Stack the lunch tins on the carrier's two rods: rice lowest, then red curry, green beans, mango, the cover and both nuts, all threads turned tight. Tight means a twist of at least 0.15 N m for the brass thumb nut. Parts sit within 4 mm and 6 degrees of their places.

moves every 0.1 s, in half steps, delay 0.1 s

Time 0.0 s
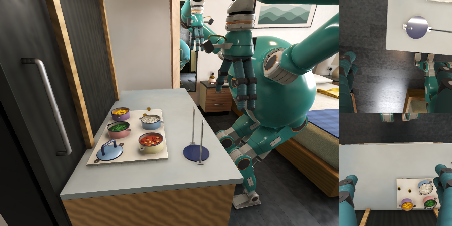C523 R530515480501600500515500401126t500425646i512574647m488574647e525478552 L537536355499600500485500599126t500575645i512426647m488426647e611487353

hold
B501501501
B502505504
B505510507
B507515511
B509520514
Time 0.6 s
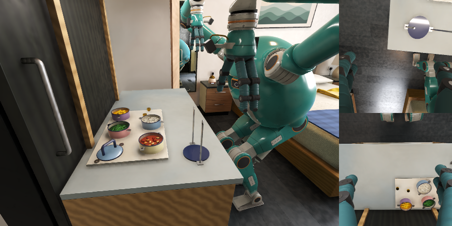C523 R529515478500600500516500401126t500425646i512574647m488574647e523478548 L538536352499600500484500599126t500575645i512426647m488426647e612487351

B511524517
B513528520
B515531523
B516534525
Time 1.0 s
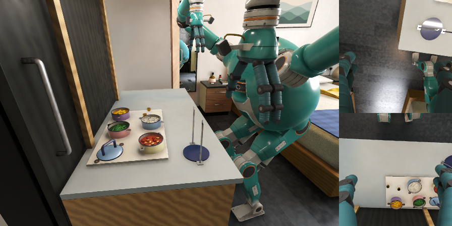C523 R526515462501600500521500402126t500425646i512574647m488574647e517478533 L541536337499600500479500598126t500575645i512426647m488426647e616487340

B516536526
B517537526
B517537527
B517537527
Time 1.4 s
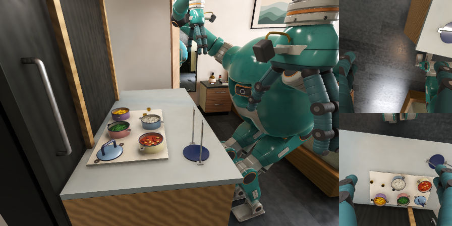C523 R524515438501600500528500404126t500425646i512574647m488574647e509478508 L548536315499600500471500596126t500575645i512426647m488426647e622487323

B517536527
B516535525
B515533524
B514530522
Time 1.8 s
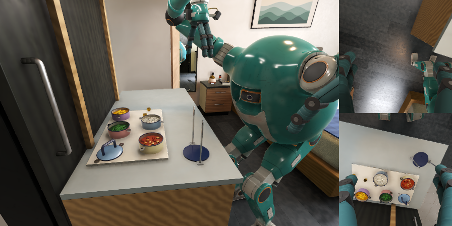C523 R523515413501600500536500407126t500425646i512574647m488574647e503478482 L557536292499600500464500593126t500575645i512426647m488426647e631487307

B512526519
B510522516
B508518513
B507514510
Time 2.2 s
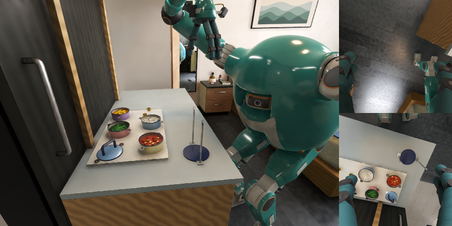C523 R524515397501600500541500409126t500425646i512574647m488574647e499478462 L565536278499600500459499591126t500575645i512426647m488426647e638487295

B505509506
hold
hold
hold
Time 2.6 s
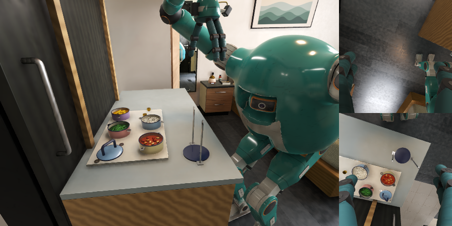C523 R524515388501600500543500410126t500425646i512574647m488574647e499478455 L568537270499600500456499590126t500575645i512426647m488426647e640487291

hold
hold
hold
hold
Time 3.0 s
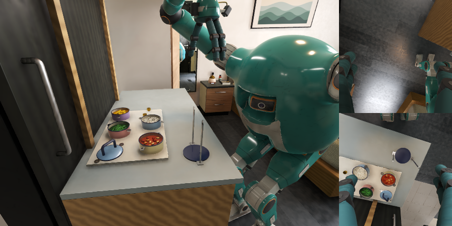C523 R524515389501600500543500410126t500425646i512574647m488574647e499478456 L568536271499600500456500590126t500575645i512426647m488426647e640487291

hold
L500502500500498500500
L501504502500494500500
L503508503500490500500e503506497
L504512505502484499500e506512494
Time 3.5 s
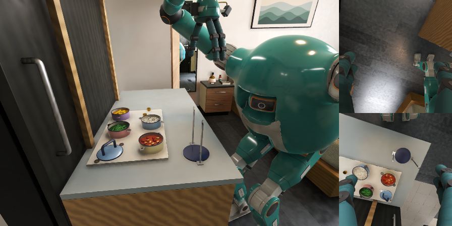C523 R524515389501600500543500410126t500425646i512574647m488574647e499478455 L568537271500600500454500589126t500575645i512426647m488426647e640487291

L504516505503478501500e508514493
L505520509502472499500e510516492
L505524513502468499500e507518491
L501528515502464499500e507522489
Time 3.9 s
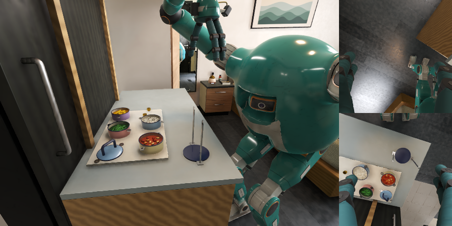C523 R524515389501600500543500410126t500425646i512574647m488574647e499478455 L569539272499600501443499582126t500575645i512426647m488426647e642490290

L500532519504460499500e506526487
L500534523504458499500e505526485
L497534527504456499500e504526486
L494534532503454497500e501528485
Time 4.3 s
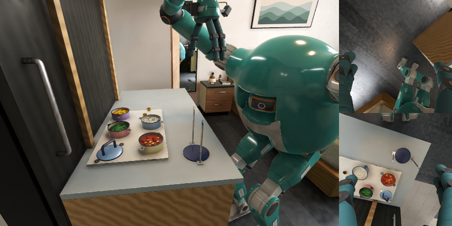C523 R524515389501600500543500410126t500425646i512574647m488574647e499478456 L570546276500600503422498563126t500575645i512426647m488426647e643495287

L491534535501454497500e495528485
L488532538501454497500e492526484
L489532542501454497500e490526484
L488530544501456497500e487522486
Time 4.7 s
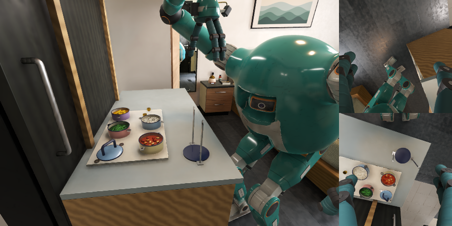C523 R524515389501600500543500410126t500425646i512574647m488574647e499478456 L568553283500600505406498533126t500575645i512426647m488426647e642500284

L488526544499458498500e483520487
L488522544499460496500e483516487
L490520544499462496500e483510489
L493518541497464499500e482510491
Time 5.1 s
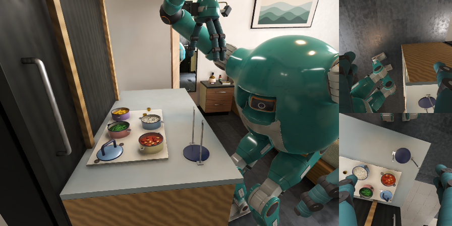C523 R524515389501600500543500410126t500425646i512574647m488574647e499478455 L565560294500600505400500498126t500575645i512426647m488426647e639505281

L492514539496466499500
L494510536497470499500
L496510531497474499500
L498508526496476501500
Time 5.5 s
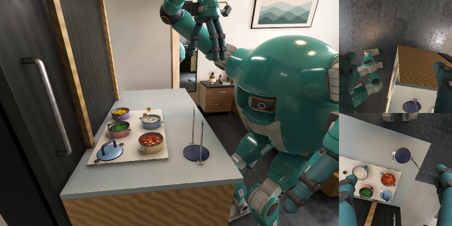C523 R524515389501600500543500410126t500425646i512574647m488574647e499478455 L564563302501600503404501473126t500575645i512426647m488426647e635506279

L499506522498480501500
L500504517498486501500
L500502511498490501500
L498500507
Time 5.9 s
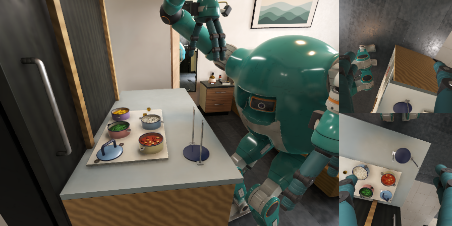C523 R524515389500600500543500410126t500425646i512574647m488574647e499478455 L564565307500600500409500459126t500575645i512426647m488426647e633507278

L499500504500498500500
hold
hold
R497524503t500502500i500498500m500498500 L499486515500504500500t500497500i500503500m500503500
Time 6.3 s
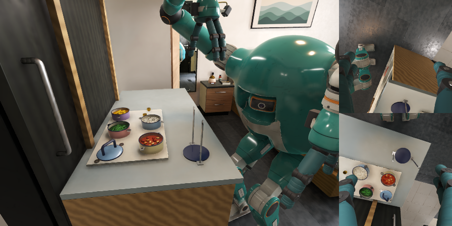C523 R524515389501600500543500410126t500425646i512574647m488574647e499478455 L564565308500600500410500456126t500575645i512426647m488426647e632507278

R491552505500502500500t500511500i500489500m500489500 L495470534500508500500t500489500i500511500m500511500
R486578509500504500500t500512500i500488500m500488500 L489452555500512500500t500488500i500512500m500512500
R482596510500506500500t500504501i500498501m500498501e476536523 L490440567500516500500t500489500i500511500m500511500
R476602515500506500500t500514503i500491502m500491502 L490436574500518500500t500492500i500511500m500511500
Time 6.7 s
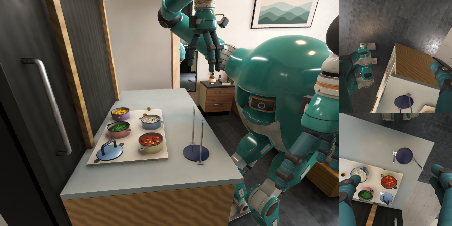C523 R523523390500600500542500409119t500431646i512567647m488567647e495482457 L563560313500600500408500460119t500569646i512433647m488433647e627507277

R467596522500506500500t500500499i500498499m500498499 L490436574502518499500t500494500i500511500m500511500
R451578536500506500500i500499499m500499499 L491448560501514497500t500495500i500511500m500511500
R434558548500506500500t500496498 L494464542499510498500t500494500i500511500m500511500
R422542557498506501500t500512501i500492501m500492501e496536580 L497480522t500493500i500511500m500511500
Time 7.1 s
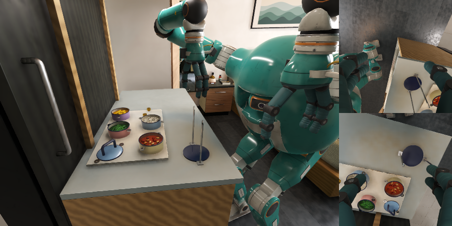C523 R515545395500600501538500407105t500438646i512560647m488560647e490492465 L561546330500600500404500473093t500558646i512448647m488448647e610505276

R417534559t500501500i500499500m500499500e505528581 Lt500492500i500511500m500511500
R421538557501504502500t500509501i500493501m500493501e507528569 L500500500t500492500i500511500m500511500
R424550554503506501500t500494499i500504499m500504499e507532561 Lt500491500i500512500m500512500
R427560551500506500500t500495499i500503499m500503499e508532554 Lt500491500i500512500m500512500
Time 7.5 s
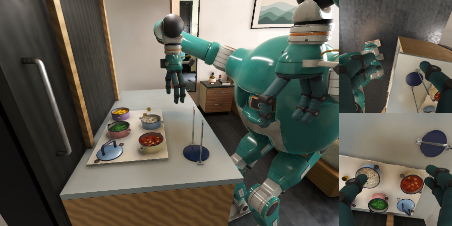C523 R499554408500600500534500406099t500442647i512558648m488558648e491499482 L560543333500600499403500475072t500549646i512460647m488460647e606504277

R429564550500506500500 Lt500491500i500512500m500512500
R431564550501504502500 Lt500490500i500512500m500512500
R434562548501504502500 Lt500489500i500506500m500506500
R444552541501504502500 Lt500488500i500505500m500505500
